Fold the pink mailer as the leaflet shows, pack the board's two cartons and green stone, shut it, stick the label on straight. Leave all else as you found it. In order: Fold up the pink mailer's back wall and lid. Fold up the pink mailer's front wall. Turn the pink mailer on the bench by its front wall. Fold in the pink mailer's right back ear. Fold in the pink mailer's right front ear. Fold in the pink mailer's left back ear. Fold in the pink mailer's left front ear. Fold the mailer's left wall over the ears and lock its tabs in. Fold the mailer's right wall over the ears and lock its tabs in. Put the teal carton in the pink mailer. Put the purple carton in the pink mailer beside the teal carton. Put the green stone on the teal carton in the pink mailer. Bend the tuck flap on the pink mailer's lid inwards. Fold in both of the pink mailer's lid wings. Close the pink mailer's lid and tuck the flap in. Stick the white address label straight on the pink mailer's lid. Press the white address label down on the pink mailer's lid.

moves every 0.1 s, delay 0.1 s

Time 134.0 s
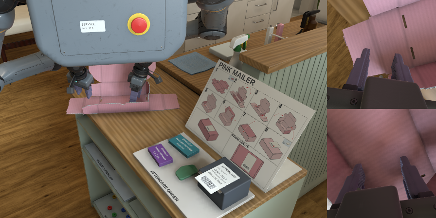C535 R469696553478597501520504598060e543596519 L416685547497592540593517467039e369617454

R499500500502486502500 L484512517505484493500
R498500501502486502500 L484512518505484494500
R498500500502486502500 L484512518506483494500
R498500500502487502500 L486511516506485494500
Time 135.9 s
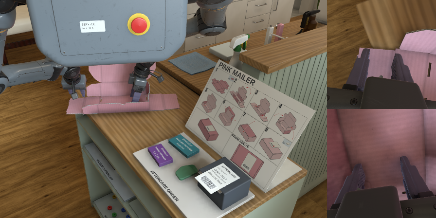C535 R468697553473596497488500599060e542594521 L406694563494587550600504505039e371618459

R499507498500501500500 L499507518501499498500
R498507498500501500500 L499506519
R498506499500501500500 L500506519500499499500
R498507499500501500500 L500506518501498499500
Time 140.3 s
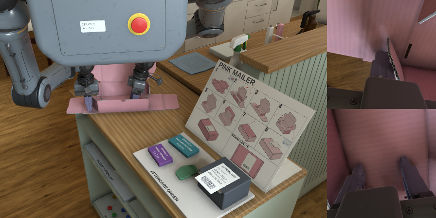C535 R467700553473596498491500600060e540595521 L423699540500600500600500508000e403626458

L527501502
L528500497
L525501494
L520501494
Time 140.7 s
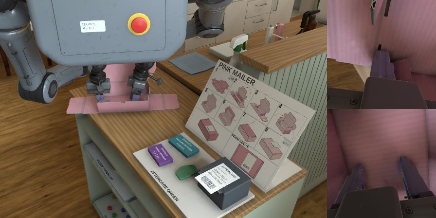C535 R467700553473596498491500600060e540595521 L435699542500600500600500508000e406625461

L510501496
L503500498
hold
hold
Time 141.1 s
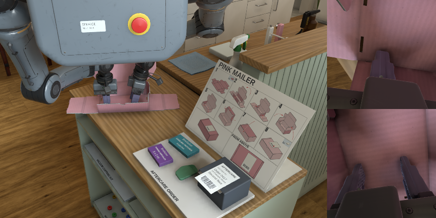C535 R467700553473596498491500600060e540595521 L441699541500600500600500508000e408625461

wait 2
L497501498
hold
L498501498
hold
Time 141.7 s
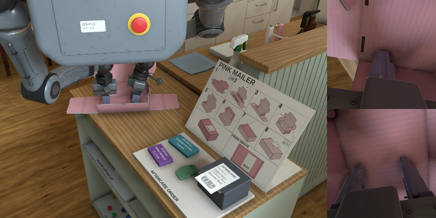C535 R467700553473596498491500600060e540595521 L441699541500600500600500508000e408625461

hold
L505483508504500500540
L510465517508500501540
L505455515507500501540
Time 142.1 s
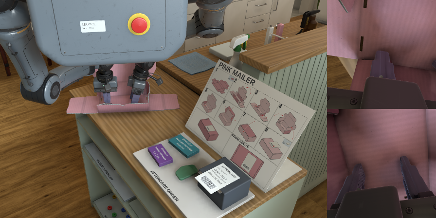C535 R467700553473596498491500600060e540595521 L442694543500600504600500508000e408626461

L494455508504500500540
L475470502502500500540
L459486499500500500540
L450497497500500500529
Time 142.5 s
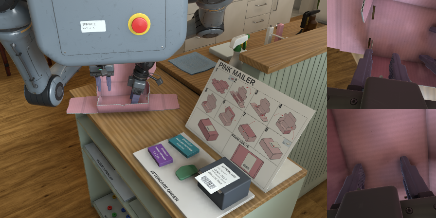C535 R467700553473596498491500600060e540595521 L436678546499599510600500508038e411626458

L449502497
L449504497
L449504497e491500500
L449505497
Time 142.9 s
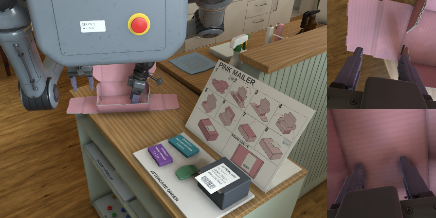C535 R467700553473596498491500600060e540595521 L414679545500599510600499508060e409627454

L450507498
L453515499
L456522502
L463530505
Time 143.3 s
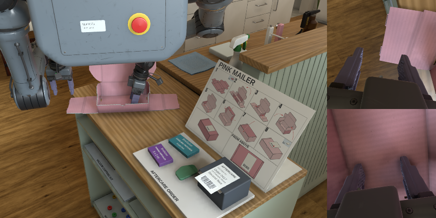C535 R467700553473596498491500600060e540595521 L393684545500599510600499508060e403627455

L471534506
L482522503
hold
hold
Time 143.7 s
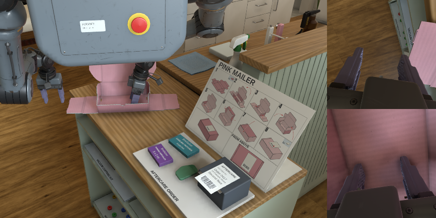C535 R467700553473596498491500600060e540595521 L383695547500599510600500508060e390624457

L500500499
hold
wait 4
L503509502
L506517505500501500500
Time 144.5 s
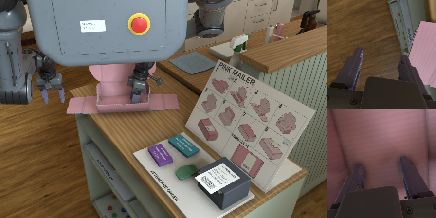C535 R467700553473596498491500600060e540595521 L383695547499599510600500508060e390625457

L504516503
L502510501
L503506499
L505502500
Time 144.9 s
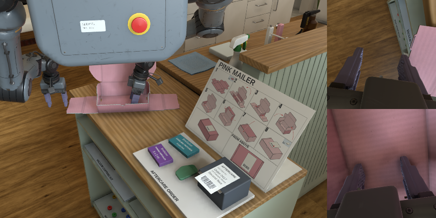C535 R467700553473596498491500600060e540595521 L385701549500599510600500507060e388623459

L506500500
L506499500
L506496500
L506492500
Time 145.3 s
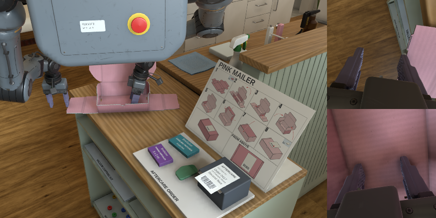C535 R467700553473596498491500600060e540595521 L387701549499599510600500508058e388624459

L506488500
L508485500
L511483500
L515482501
